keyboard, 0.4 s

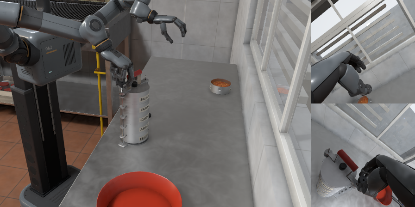R -108 477 1042, 0 100 0, 94 0 -35, 18, tips 16 28 123, 25 63 125, 6 64 124, -14 43 56. L 114 406 1420, 52 83 -19, -83 55 13, 47, tips 17 -15 124, 26 -78 125, 6 -79 125, -15 -79 121. Base. Camera 764, 2 47 88, 100 -3 0

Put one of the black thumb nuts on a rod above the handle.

R> f7 w1 x15
